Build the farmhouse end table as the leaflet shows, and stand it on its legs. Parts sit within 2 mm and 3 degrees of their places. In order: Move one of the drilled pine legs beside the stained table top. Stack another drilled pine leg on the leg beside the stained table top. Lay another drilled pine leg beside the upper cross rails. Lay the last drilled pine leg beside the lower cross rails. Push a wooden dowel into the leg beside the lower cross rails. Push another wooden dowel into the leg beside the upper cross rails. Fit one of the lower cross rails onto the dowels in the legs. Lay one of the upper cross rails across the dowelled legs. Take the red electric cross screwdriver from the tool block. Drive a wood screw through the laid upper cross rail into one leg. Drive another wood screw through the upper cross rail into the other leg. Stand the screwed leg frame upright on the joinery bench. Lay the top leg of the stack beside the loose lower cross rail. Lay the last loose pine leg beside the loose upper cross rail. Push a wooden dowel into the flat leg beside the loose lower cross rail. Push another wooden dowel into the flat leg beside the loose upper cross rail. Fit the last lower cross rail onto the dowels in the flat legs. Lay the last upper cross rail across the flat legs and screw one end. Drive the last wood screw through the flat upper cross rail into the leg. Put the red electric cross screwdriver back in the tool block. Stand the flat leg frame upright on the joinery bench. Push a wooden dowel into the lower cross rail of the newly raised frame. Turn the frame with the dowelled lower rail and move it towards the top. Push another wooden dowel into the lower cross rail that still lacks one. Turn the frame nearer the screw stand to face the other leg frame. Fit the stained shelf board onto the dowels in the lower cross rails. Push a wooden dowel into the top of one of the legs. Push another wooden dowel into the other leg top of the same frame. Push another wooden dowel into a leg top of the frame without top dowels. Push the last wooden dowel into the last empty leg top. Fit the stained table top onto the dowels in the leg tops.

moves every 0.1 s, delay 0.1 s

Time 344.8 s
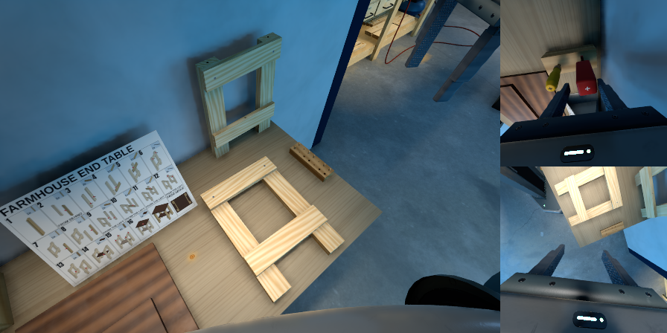C555 R583572348499600500488500599093e648534301 L293673279521595522436496577069e334561219 E491554

L519453501498493500536
L533467505496487501500
L546478509495482503500
L557486511493478504500
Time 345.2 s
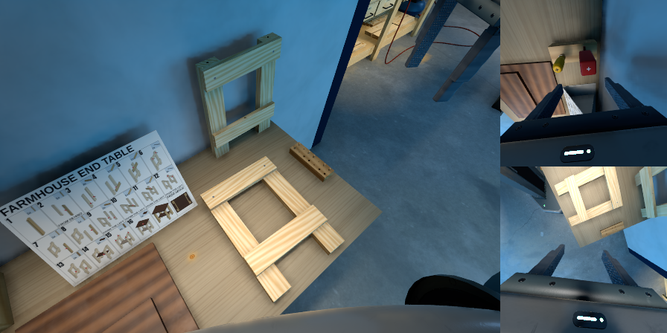C555 R583572348499600500488500599093e648534301 L301662280517596520428498570105e335554208 E491554

L564489513492475504500
L568490514492473504500
L571490514492471504500
L573491515491470504500
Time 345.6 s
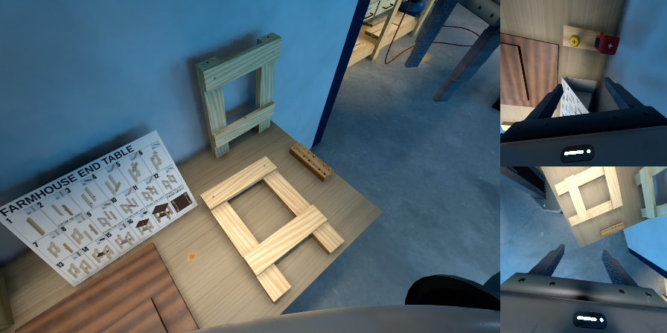C555 R583572348499600500488500599093e648534301 L321659284507599515412499548105e336550203 E491554

L575493517490469504500
L578497520490467504500
L579502524489466503500
L579507528489465502500e496530564
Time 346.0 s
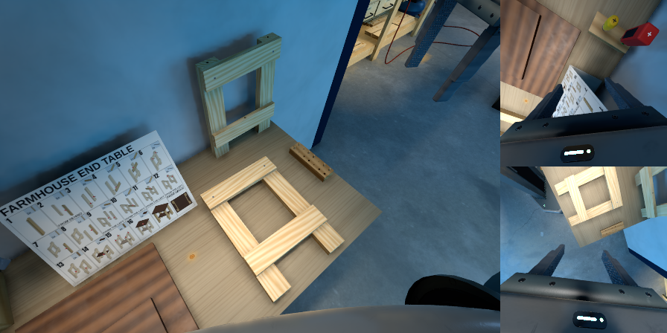C555 R583572348499600500488500599093e648534301 L344658290499600505401499516105e334554211 E491554

L577513533488466500500e499532575
L575517537488466499500e504533582
L574520539489467497500e510533584
L574522540489467496500e516533583
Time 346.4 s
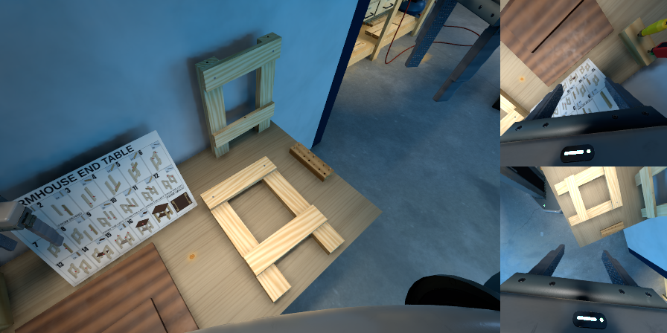C555 R583572348499600500488500599093e648533301 L367662301500600493402499480105e335564234 E491554

L574524540490467494500
L575524541491467492500
L576524542492467491500
L576523543493467490500
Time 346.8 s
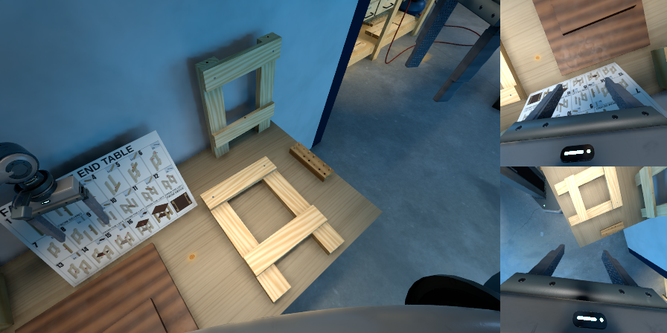C555 R583572347499600500488500599093e648534300 L390670314512598484415501447105e341574256 E491554

L577523544494467489500e531533552
L577523545495467489500e532532547
L577523546495466488500e534532544
L577523546495466488500
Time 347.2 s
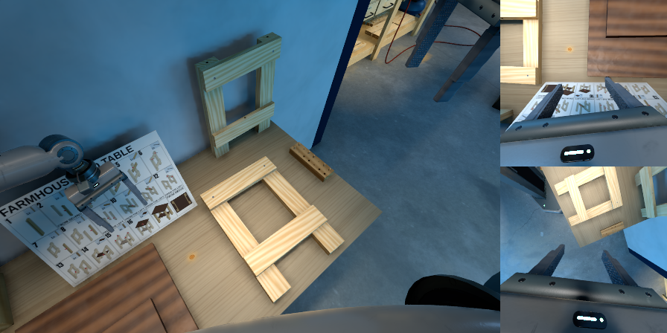C555 R583572347499600500488500599093e648534300 L414678328528595484439505421105e351584272 E491554

L576523547495466488500
L576523547495467489500
L575523547495467489500
L575523548495467488500e544535528
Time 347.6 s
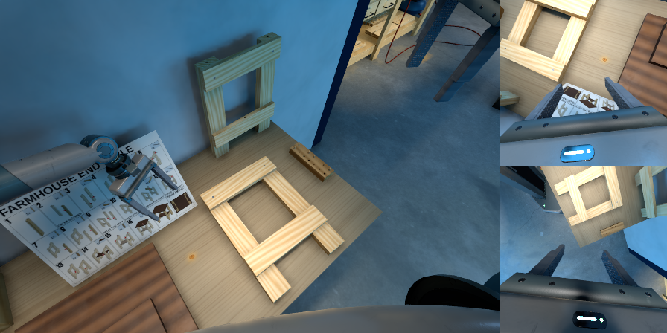C555 R583572347499600500488500599093e648533300 L437685343544589491471505404105e363595282 E491554

L575523548496466488500
L574523550498466488500
L574523550499466488500
L573523551501466488500
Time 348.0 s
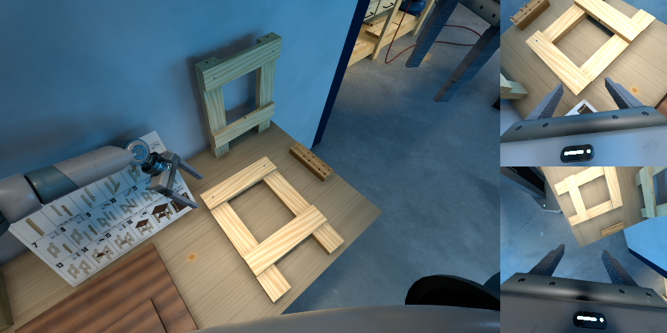C555 R583572347499600500488500599093e648534300 L460693358555583505507501400105e377606290 E491554

L572522551502466488500e553533515
L569521550504467489500
L563519546505469490500
L555517540505473491500
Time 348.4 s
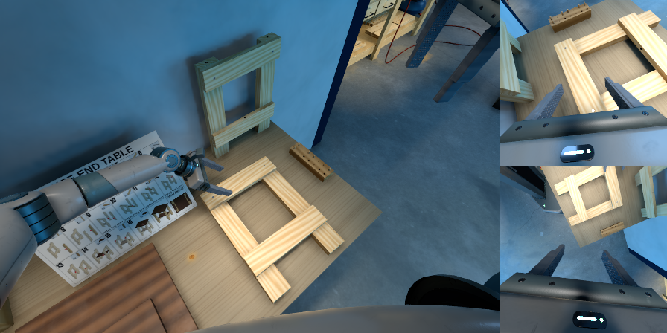C555 R583572347499600500488500599093e648534300 L482700374559576527541499409105e393616294 E491554

L541512531504479493500
L528508521504485495500
L515504512
hold
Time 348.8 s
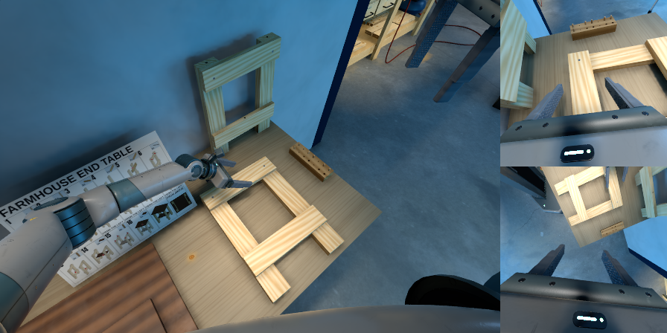C555 R582572347499600500488500599093e647534300 L493704382558571540558499419105e404623294 E491554

hold
hold
hold
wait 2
L498498499
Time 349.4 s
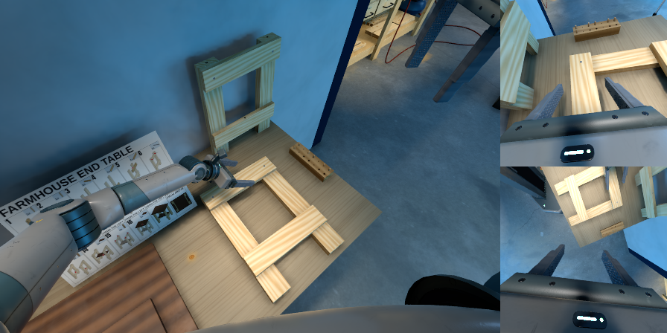C555 R582572347499600500488500599093e648534300 L494704383557571542559500419105e405623294 E491554

L497499498
hold
hold
hold
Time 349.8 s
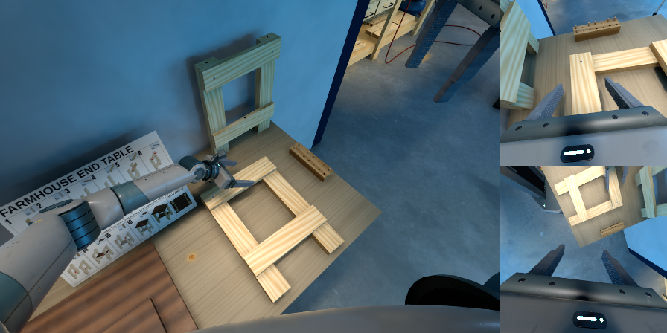C555 R582572347499600500488500599093e648534300 L494704383557571542559500419105e405623294 E491554

hold
L499504499
L499510499
L500521499
L500529499500499500500
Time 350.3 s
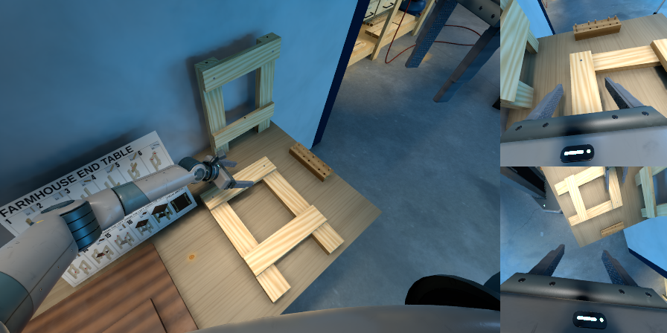C555 R582572347499600500488500599093e648534300 L493707383557571542559500419105e406624294 E491554

L500535499
L499535500
L499529500
L499523499
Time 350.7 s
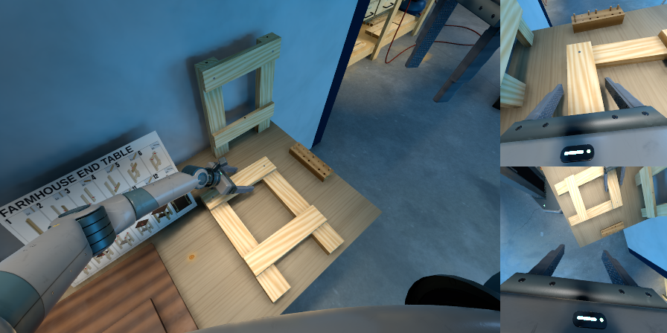C555 R582572347499600500488500599093e648534300 L493718384557571542560500420105e414628293 E491554

L499514498
L499507498
hold
L500499499500500500460
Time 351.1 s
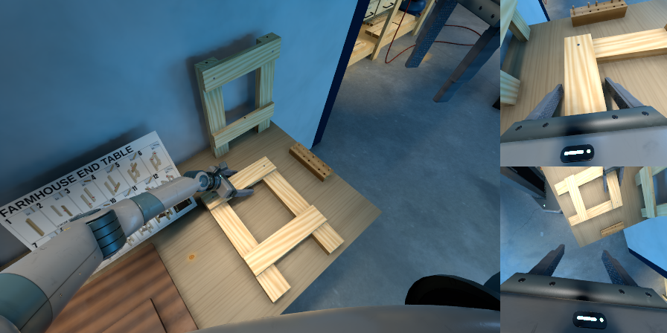C555 R582572347499600500488500599093e648534300 L493721383557571542560500420105e417630292 E491554

L500499499500500500460
L500498499500500500460
L500498499500500500490
L500498499500500500490
L500498499500500500490
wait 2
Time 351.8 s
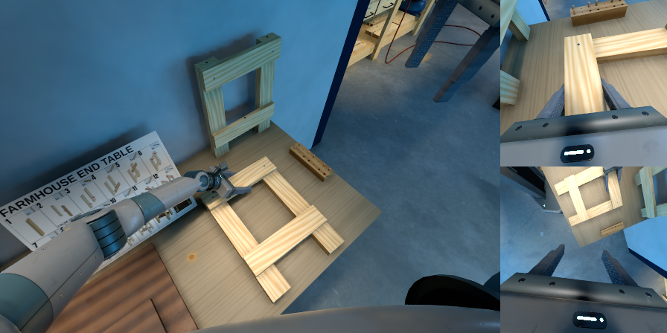C555 R582572347499600500488500599093e648534300 L494722384557571542559500420077e417630292 E491554

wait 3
L498492500501500501500
L497484502503500503500
L495469506506500505500
L493454509510500507500
